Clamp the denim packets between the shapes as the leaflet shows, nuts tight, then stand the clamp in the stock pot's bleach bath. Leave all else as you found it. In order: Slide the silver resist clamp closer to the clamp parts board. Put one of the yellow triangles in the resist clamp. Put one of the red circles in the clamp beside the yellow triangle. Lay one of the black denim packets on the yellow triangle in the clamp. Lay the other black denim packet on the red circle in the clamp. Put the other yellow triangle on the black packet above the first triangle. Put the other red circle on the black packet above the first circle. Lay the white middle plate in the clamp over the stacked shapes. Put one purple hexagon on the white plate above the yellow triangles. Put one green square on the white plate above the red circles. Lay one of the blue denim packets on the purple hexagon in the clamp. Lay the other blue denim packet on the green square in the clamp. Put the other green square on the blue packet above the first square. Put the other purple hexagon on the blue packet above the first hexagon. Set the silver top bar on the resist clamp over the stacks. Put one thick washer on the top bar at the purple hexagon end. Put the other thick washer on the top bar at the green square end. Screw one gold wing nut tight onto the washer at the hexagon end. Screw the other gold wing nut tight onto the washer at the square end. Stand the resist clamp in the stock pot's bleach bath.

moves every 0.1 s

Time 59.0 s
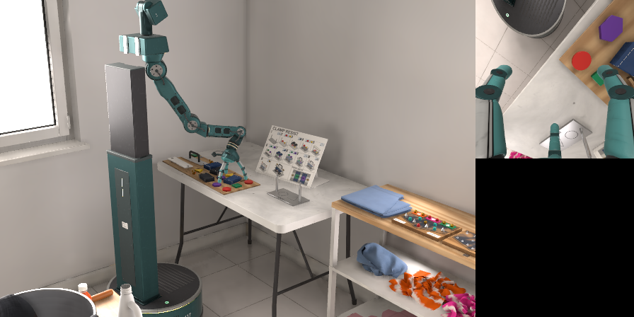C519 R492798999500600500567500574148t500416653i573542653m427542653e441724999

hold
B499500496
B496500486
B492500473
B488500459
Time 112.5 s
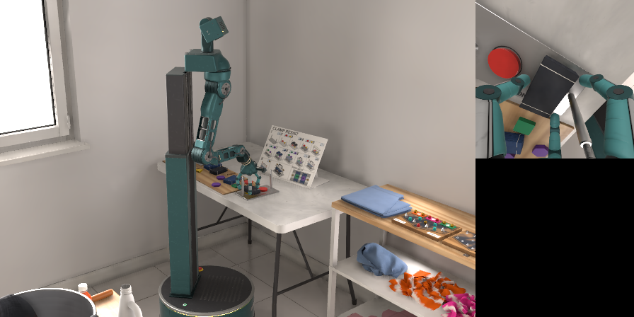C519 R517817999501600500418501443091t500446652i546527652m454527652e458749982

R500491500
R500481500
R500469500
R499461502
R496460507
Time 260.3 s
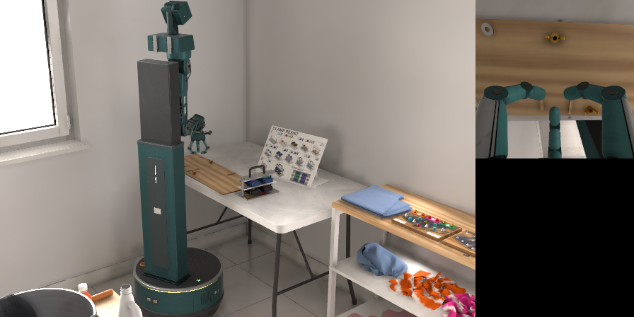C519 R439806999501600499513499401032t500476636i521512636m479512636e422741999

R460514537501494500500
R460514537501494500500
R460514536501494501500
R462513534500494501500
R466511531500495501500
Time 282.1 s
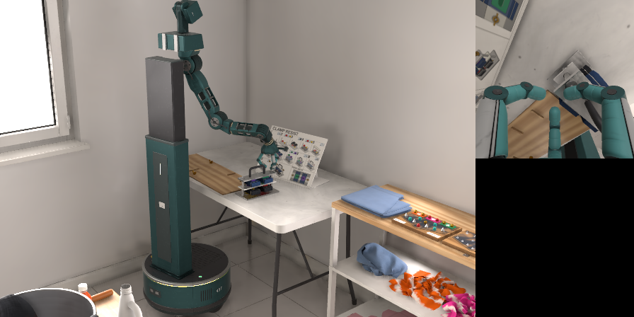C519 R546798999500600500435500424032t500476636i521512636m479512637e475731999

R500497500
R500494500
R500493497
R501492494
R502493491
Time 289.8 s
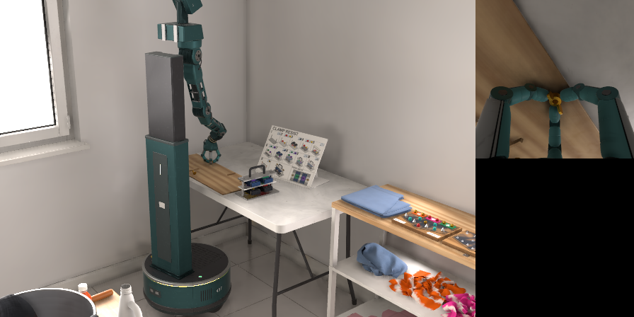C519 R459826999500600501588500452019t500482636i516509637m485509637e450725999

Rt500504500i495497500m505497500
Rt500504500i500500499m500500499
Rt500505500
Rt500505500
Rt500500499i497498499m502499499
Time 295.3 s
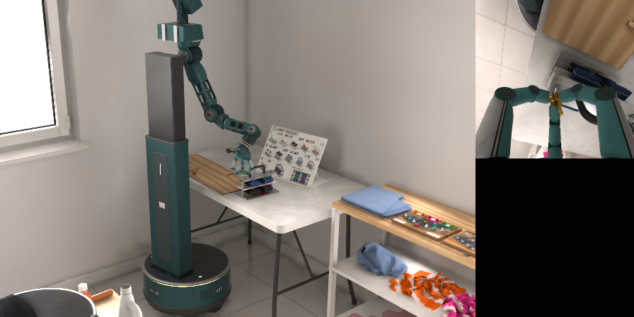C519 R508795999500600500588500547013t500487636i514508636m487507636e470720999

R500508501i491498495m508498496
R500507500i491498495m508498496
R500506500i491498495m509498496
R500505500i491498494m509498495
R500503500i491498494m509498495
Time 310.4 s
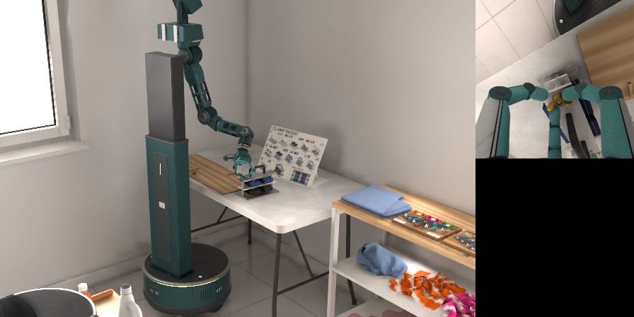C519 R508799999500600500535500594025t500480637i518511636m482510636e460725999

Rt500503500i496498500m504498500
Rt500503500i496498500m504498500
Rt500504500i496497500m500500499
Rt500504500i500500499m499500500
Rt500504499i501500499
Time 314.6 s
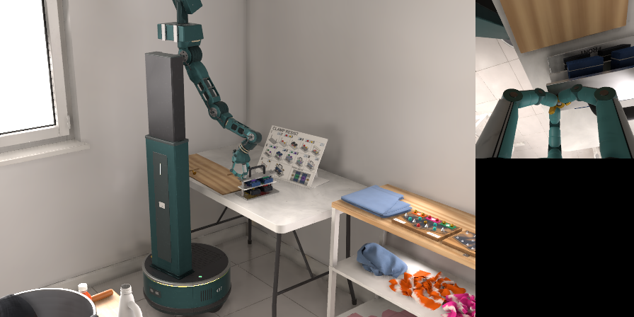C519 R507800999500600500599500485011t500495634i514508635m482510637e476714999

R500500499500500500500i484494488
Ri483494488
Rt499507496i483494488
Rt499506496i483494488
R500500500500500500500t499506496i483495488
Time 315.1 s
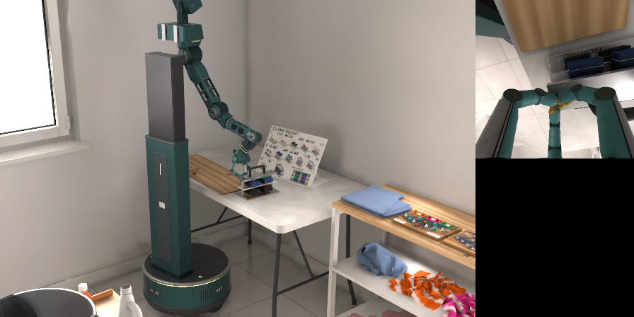C519 R507800999500600500599500487011t500495634i514508635m482510637e476715999

Rt499506496i483495488
Rt499506496i483495488m521488481
Rt499506496i483495488
Rt499505497i486495490m519489485
R501500499500501500500t500502498i493498496m509495494
R501500497500500500500t500499500i500500501m501500500
R501500497499498500500i501501500m499500500
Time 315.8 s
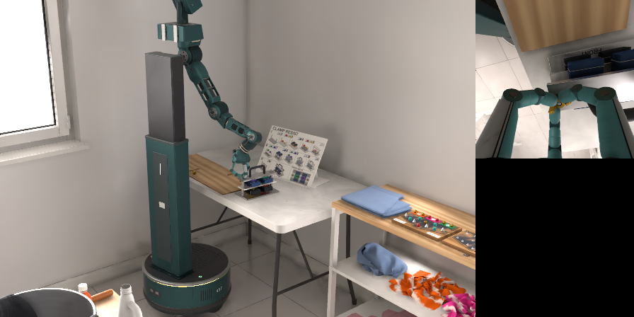C519 R507800999500600500599500489011t500495634i514508635m482510637e476715999

R501500497499496500500t500498500i502501500m499501500
R501500497500495500500t500497500i502501499m498501500
R501500497500495499500t500494500i505503500m496502500
R502500498500496499500t500484501i511506500m491505499
R502499499500497500500t500484502i512507501m493504500
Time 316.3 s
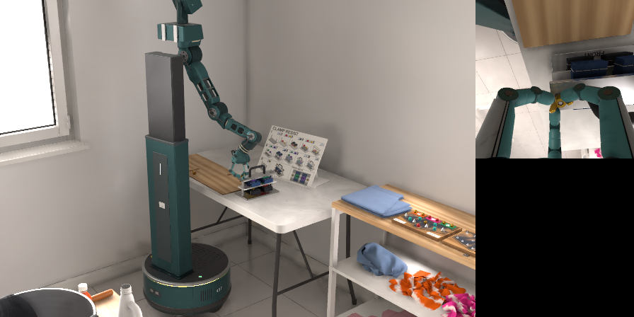C519 R506800999500600500600500497023t500487635i518510635m477513637e475715999

R502493500i512507502m497502500
R502485500i510506501m502499500
R502485501500499500500i506503501m504498500
R502490501500498500500i498499500m504497500
R501495501500494500500i494496500
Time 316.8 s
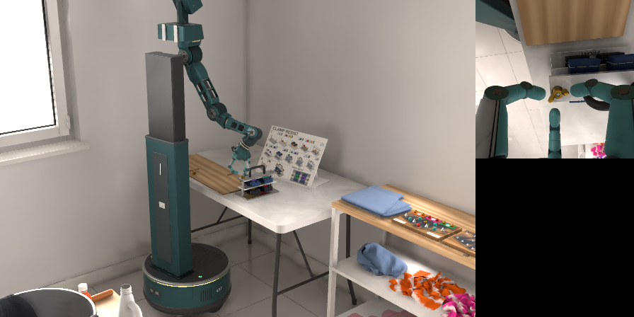C519 R507794999500600499600500500041t500475636i530518637m477513637e473717999

R501497501500490500500i492495500
R501499501500486500500i494496500
R502499500500483500500
R502500500500482500500
R501500501500482500500
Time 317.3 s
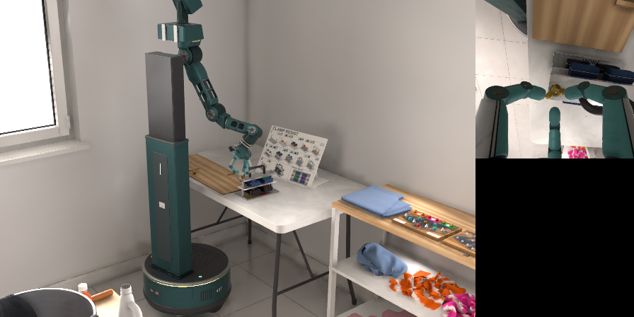C519 R508793999500600500597500526033t500476636i522513636m478513637e472719999

R501500500500482500500
R502500500500481500500
R502500501500481500500
R503500501500482500500
R503500500500482500500
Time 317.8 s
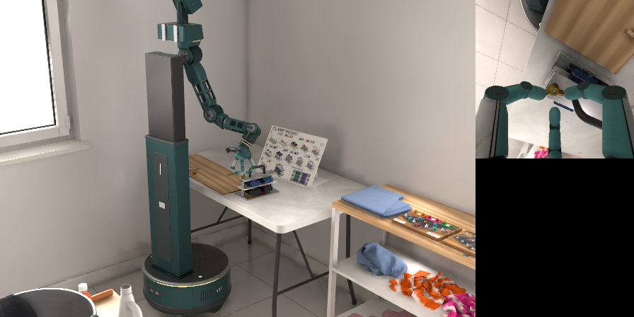C519 R509793999500600500582500558033t500476636i522513636m478513637e468721999

R503500500500482500500
R502500500500482500500
R502501501500482500500
R502501501499482499500
R502500501499482499500
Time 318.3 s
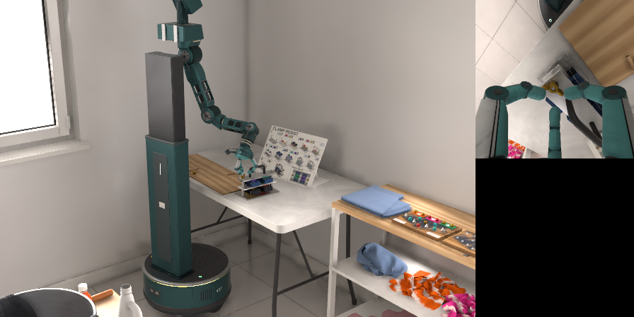C519 R511794999500600500558500582033t500476636i522513636m478513637e464723999

R502500501500483500500
R502500500500484500500
R502500500500488500500
R501500500500492500500
R500500500500496500500
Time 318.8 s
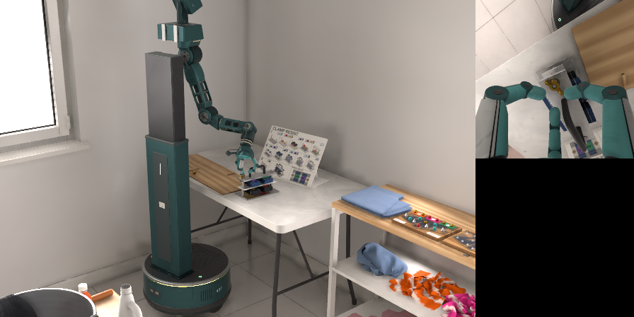C519 R512793999500600500535500594033t500476636i522513636m478513637e461725999

R500500500
hold
hold
R499506499
R498512499
R498514499
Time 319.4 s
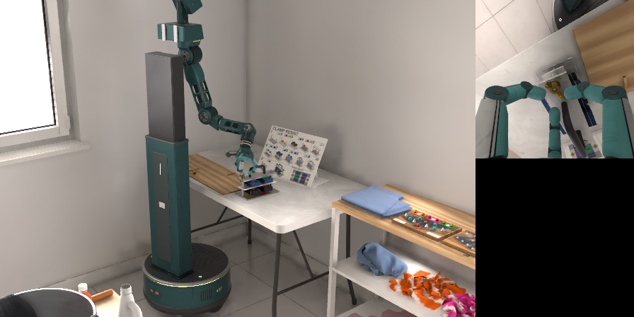C519 R511796999500600500534500594033t500476636i522513636m478513637e461725999

R500512500
R500507500
hold
R500500500
hold
R500500500t500501500i498499500m503498500
Rt500503500i496498500m505497500
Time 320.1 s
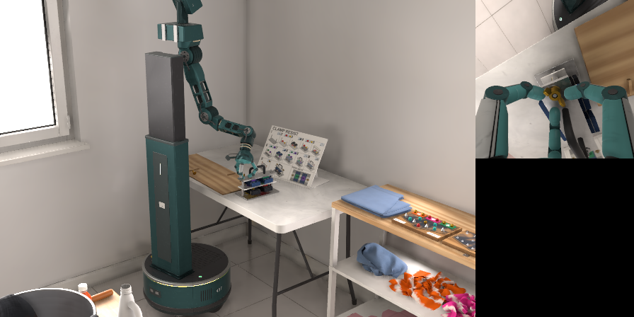C519 R511799999500600500534500594033t500476636i522512636m479512637e462724999

Ri496497500
Rt500504500i496497500m505497500
Rt500504500i496497500m505497500
Ri496497500m505497500
Rt500504500i498499500m505497500
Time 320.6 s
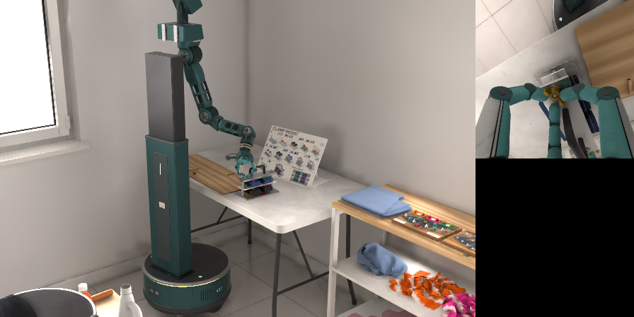C519 R511799999500600500534500594019t500481637i516509637m486508637e462724999

Rt500504500i500500499m505497500
Rt500499500m505497500
Rm505497499
Rm505497500
Rt500501499m501499499
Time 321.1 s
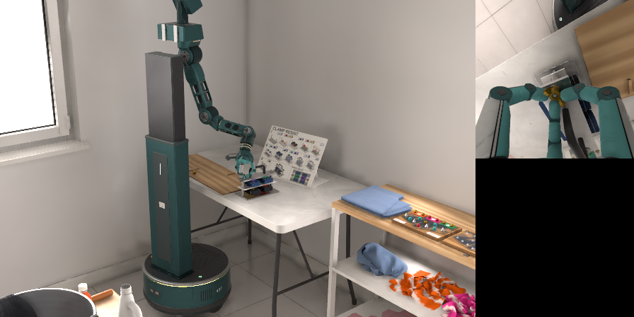C519 R511799999500600500534500594014t500481637i517510636m494504637e462724999

Rt500506497i493496496m505497495
Rt500510495i489494493m509495491
R500500500500501499500t500508496i491495494m508496493
R500500499500505499500t500508495i489494493m509495493
R500501499500511500500t500510494i487493491m510494491
R501501498500516501500
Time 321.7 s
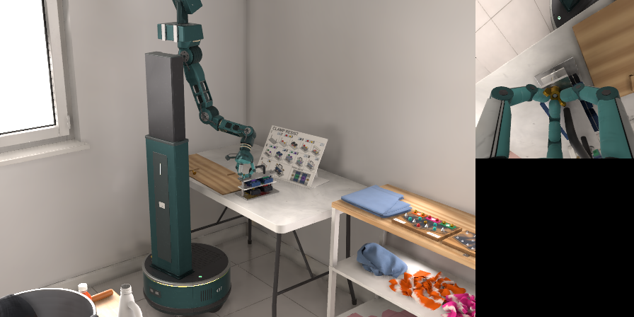C519 R511799999501600500541500591011t500483636i516509636m494503635e463724999

R501501498500518500500t500511493i485491489m512493490
R501501498500519500500t500511492i482490487m513493489
R500501498500520500500t500513491i480489484m514492487
R500501498500521500500t500512491m513493488
R500500499500521500500
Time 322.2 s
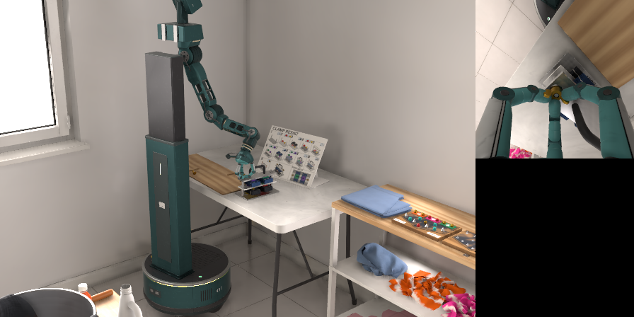C519 R511800999500600500569500572011t500485636i518511637m496502634e469721999

R501500499500521500500m513493489
R501500499500521500500
R501500499500516500500i479488484m513494489
R502500500500510500500t500510492m513494489
R502500500500508499500m513495489
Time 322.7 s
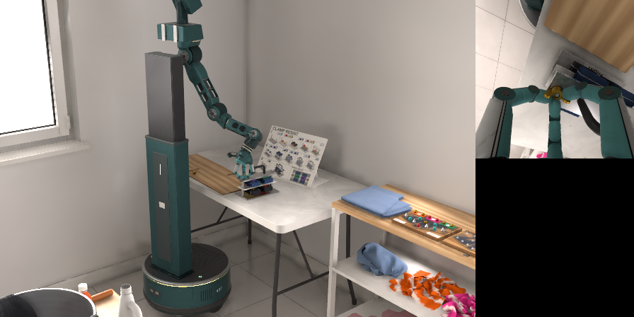C519 R511800999500600500585500552011t500486635i519511637m496502634e474718999

R502500500500508499500i478488483m513495489
R502500500499508500500m513495489
R502500501499509500500i477488483m513495490
R502500501500508500500i477488483m513496490
R501500500500500500500i477488483m513496490
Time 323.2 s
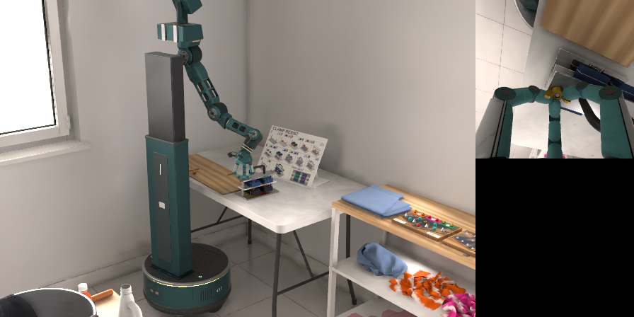C519 R510800999500600500589500546011t500487635i520512637m496502634e475717999

Ri477488483m514497490
Ri477488482m514497490
Ri477488482m514497490
Ri477488482m514497490
Rt500508493i478489483m512496491
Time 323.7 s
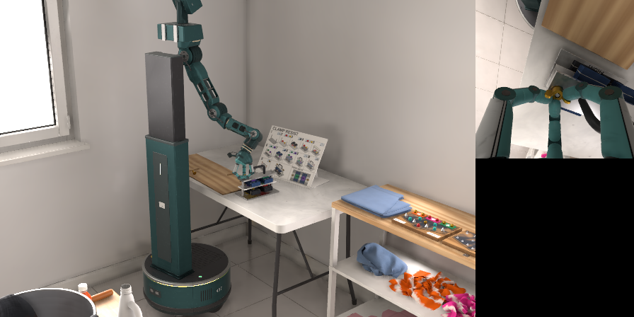C519 R510800999500600500587500549011t500487635i520511636m496502634e474717999

R501500500500501500500t500504497i488494493m507499496
R502500500500498500500t500499500i499500500m501500500
R502501501499496500500i501500500m499500500
R501501501499495500500t500498500m498501500
R501501501500494500500t500497500i501501500m497502500
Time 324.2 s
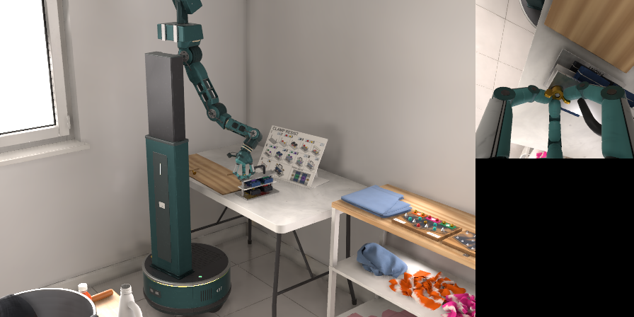C519 R511800999500600500584500554013t500486635i521512637m495503634e473718999

R501501501500495501500t500496500i502501500m496502500
R500500501500496500500t500489501i508504500m487507501
R499500501500497500500t500488502m486508502
R498496501500498500500t500493501i504502500m488507502
R500489501i499500500
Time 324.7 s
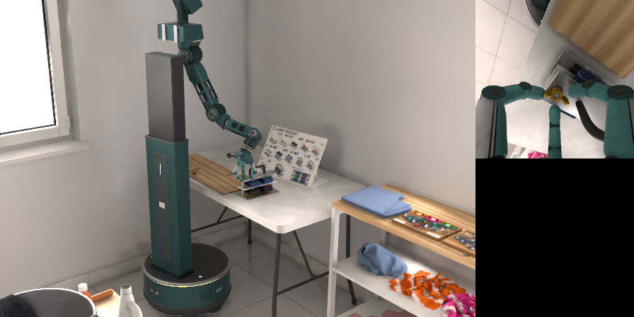C519 R511799999500600500580500560037t500474636i528516637m482511636e472719999

R500485500t500502500i497498500
R500485500i496498500
R500490500i496498500
R500496500i496498500
hold
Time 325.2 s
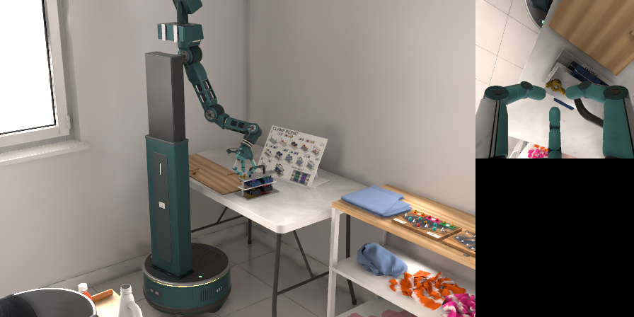C519 R511793999500600500580500560033t500475636i523513637m479512636e470720999

hold
R499499501t500499500m499501500
R494496505
R486493512
R476490521500499500500
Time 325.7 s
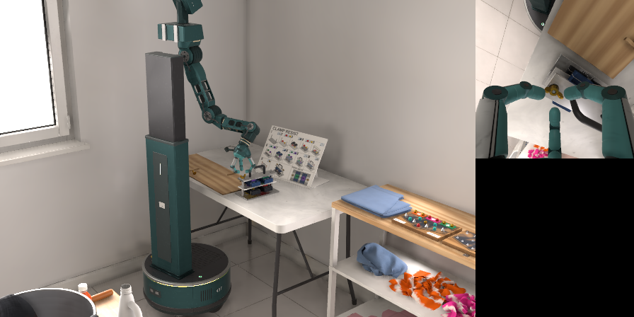C519 R507791999500600500580500560034t500475636i521512637m478513636e466722999

R468488527
R462491532500499500500
R459496535
R459506534500499501500
R462515531
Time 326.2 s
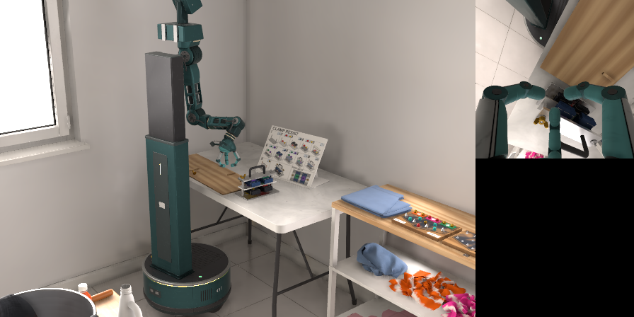C519 R486790999500600499578501562034t500474636i521512637m478513636e443729999

R468523527501499500500
R474527523501499500500
R480523517
R487516511500499500500
R494508505
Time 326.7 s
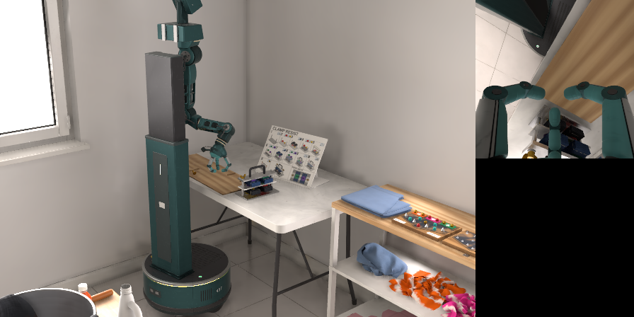C519 R475801999500600500577500563034t500474636i521512637m478513636e430729999

R498503502
hold
hold
B499500499
B492500491
B478500476
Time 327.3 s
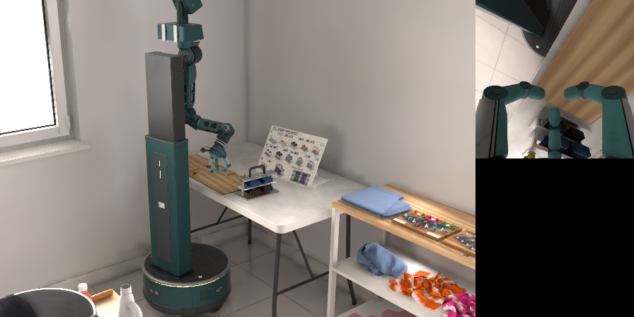C519 R474801999500600500578500562034t500474636i521512637m478513636e429729999

B462501462
B451502452
R496499495 B445502445
B444502443
B448502446
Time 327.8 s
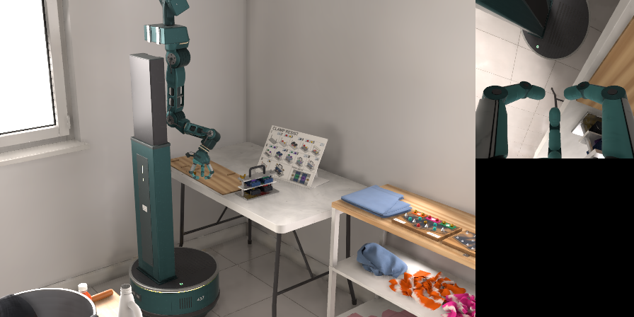C519 R450801999500600500588500547034t500474636i521512637m478513636e414729999

R501500503 B457502453
B471501468
B487500486
B504500495
B519500493
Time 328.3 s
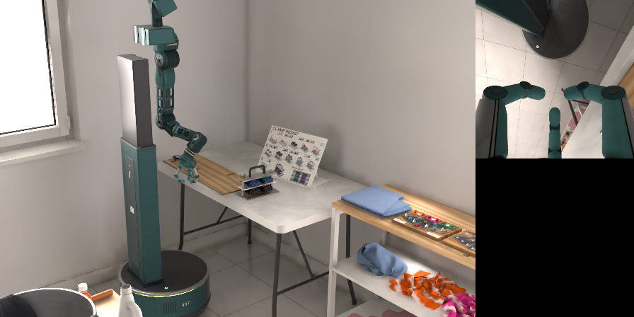C519 R436801999501600500593499538034t500474636i521512637m478513636e405729999

B534499485
B546499478
B554498477
B558498477
B559498479
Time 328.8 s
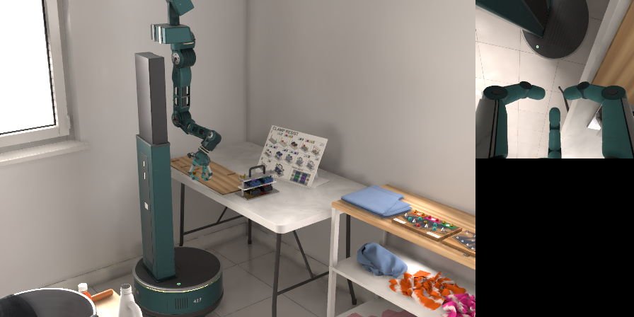C519 R456801999500600500595500532034t500474636i521512637m478513636e427729999

B556499482
R500500500 B548499484
B538499487
B524499492
hold
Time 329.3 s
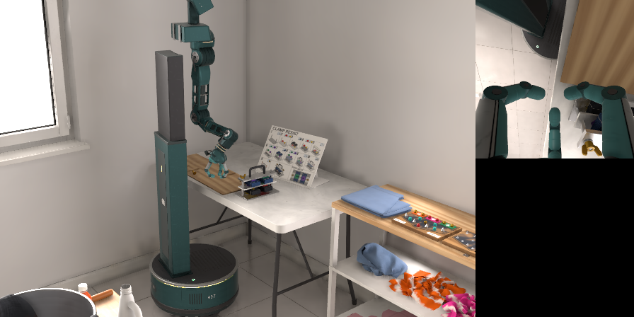C519 R476801999499600499596501526034t500474636i521512637m478513636e449729999

hold
R497500500 B500500500
R504500506
R514500516
R523501526
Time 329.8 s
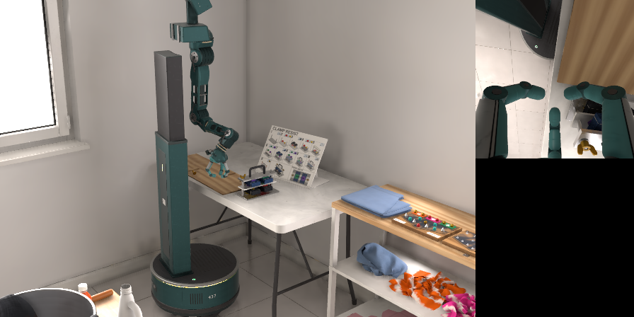C519 R478801999500600500596500526034t500474636i521512637m478513636e448729999

R527501533500499500500
R528501538500498498500
R529501542499497495500
R528502546500496492500
R525502548501497491500
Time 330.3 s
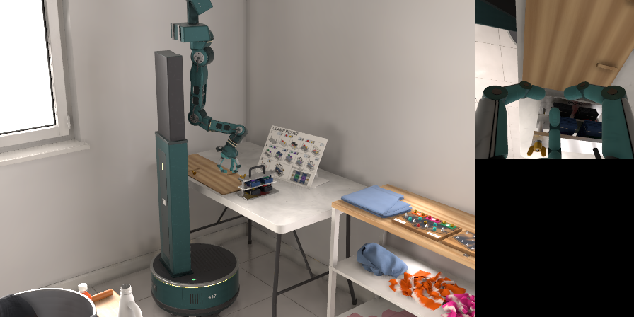C519 R493802999506600498595495531034t500474636i521512637m478513636e445729999

R519502550502498491500
R513503552504499492500
R505503553505500494500
R498503554506501496500
R491503553506502499500
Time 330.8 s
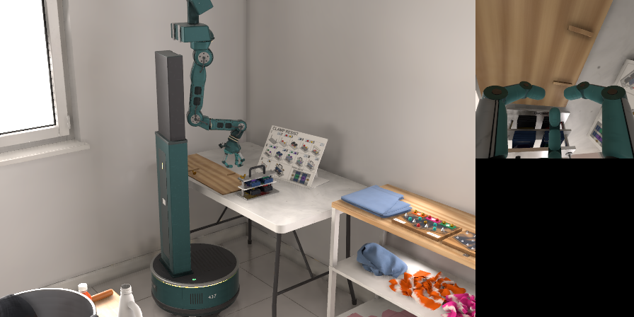C519 R499803999518598502593483531034t500474636i521512637m478513636e442728999

R486504552505503502500
R480505550504502505500
R473505547502501507500
R467505542499499508500
R462505537498498509500
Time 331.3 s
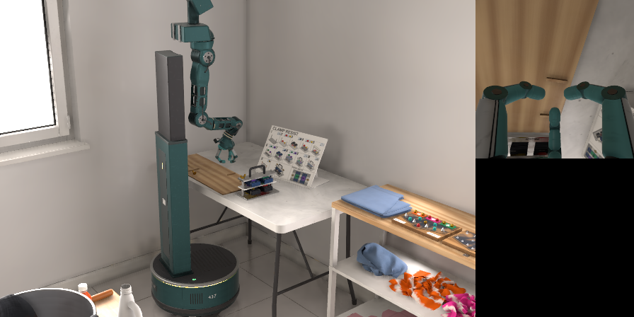C519 R486806999509600504595490529034t500474636i521512637m478513636e448729999

R457506530497498508500
R453507524497498506500
R449508515498498504500
R447509507
R448511495501499501500
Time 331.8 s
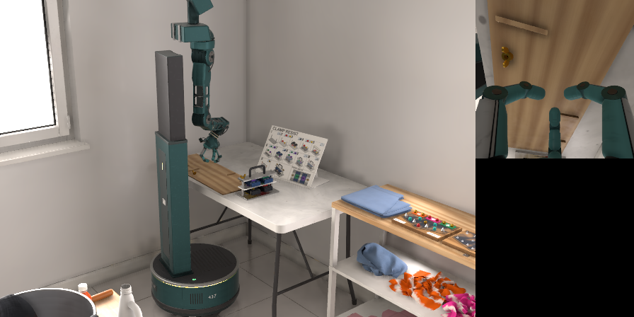C519 R460810999501600498595500532034t500474636i521512637m478513636e451729999

R450511486
R454511482
R461510481
R471508484
R480505489501499501500
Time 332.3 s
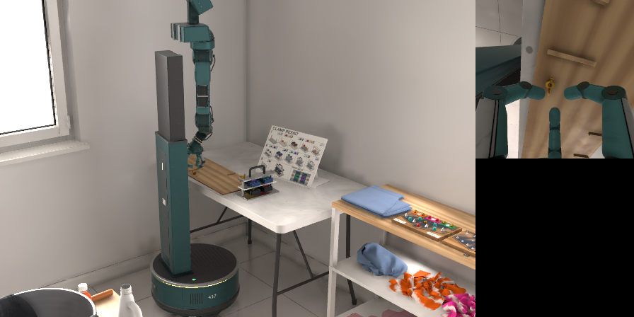C519 R438815999501600499594499533034t500474636i521512637m478513636e455727999

R489502495
hold
hold
hold
R502505501500497501500
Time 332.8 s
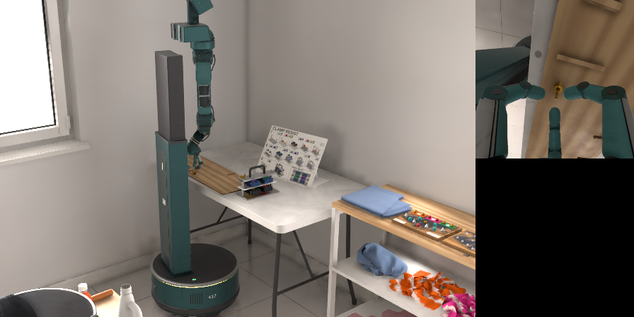C519 R435816999500600500594500534034t500474636i521512637m478513636e457727999

R503510502500495501500
R504513502500494500500
R503516501500495500500
R501518501
R500517500
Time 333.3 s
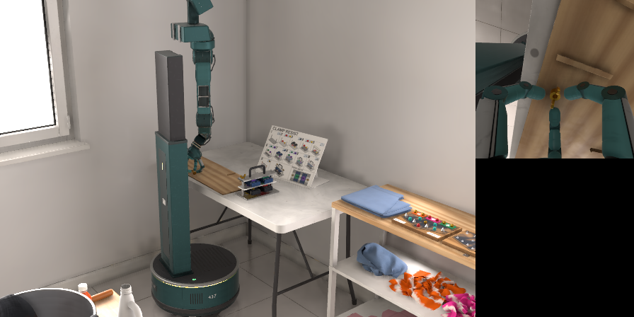C519 R436823999499600500591501541034t500474636i521512637m478513636e456728999

R500510500
hold
hold
R500500500
Rt500503500i497499500m502499500
Rt500505500i496497500m504498500
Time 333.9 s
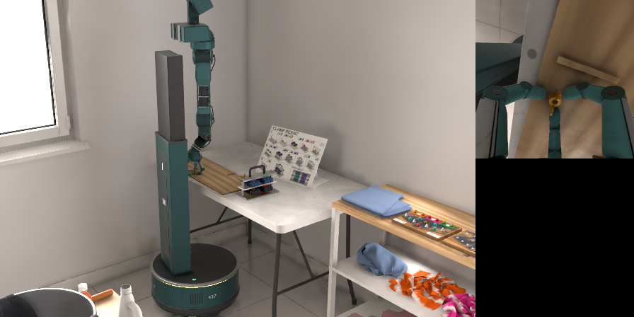C519 R436826999499600500591501541032t500476636i520512637m479512636e456728999

Rt500505500
Rt500504500i496497500m504498500
Rt500503500i496497500m504498500
Rt500503500i496497500m504498500
Rt500503500i496497500m504497500
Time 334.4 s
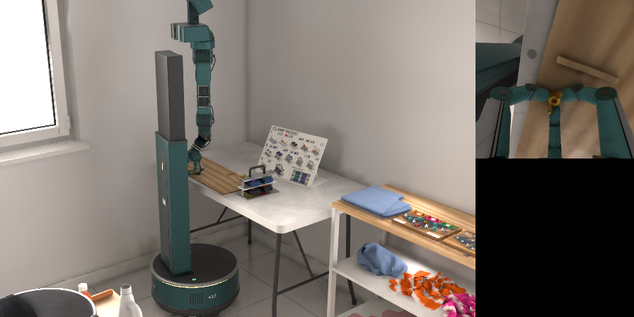C519 R436826999499600500591501541019t500482637i514508637m484509637e456728999

Rt500504500i496497500m504497500
Rt500499500i500500499m504497500
Ri501500500m505497500
hold
Rt500503499i497498499m501499499
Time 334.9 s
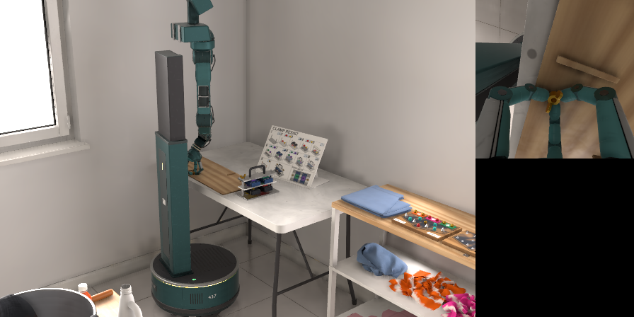C519 R436826999499600500591501541016t500481637i514508637m489506637e456728999

Rt500505498i494497497m503498497
Rt500507497i492495495m505497495
Rm506496495
hold
hold
